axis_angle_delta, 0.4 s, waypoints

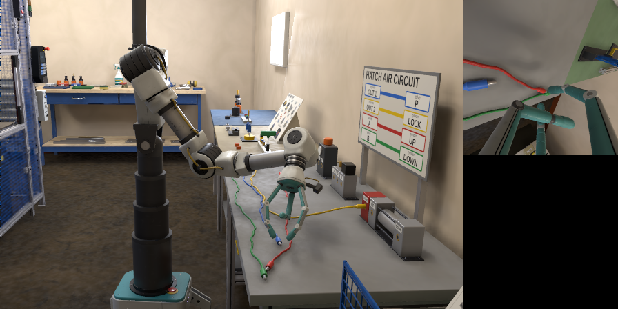R 487 -570 63, -18 -64 -75, -20 -72 67, 53, tips 0 53 154, 20 11 199, -20 11 199. Base. Camera 402 -1666 545, -5 97 -23, 100 5 1

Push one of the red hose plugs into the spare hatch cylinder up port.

position: -2.4 -2.6 -2.0; rotation: -0.08 0.00 -1.00 3.2; gripper: 5.3; thumb: 0.0 0.0 0.1; index: 0.0 0.0 0.0; middle: -0.1 0.0 0.0
base: 0.0 0.0 0.0
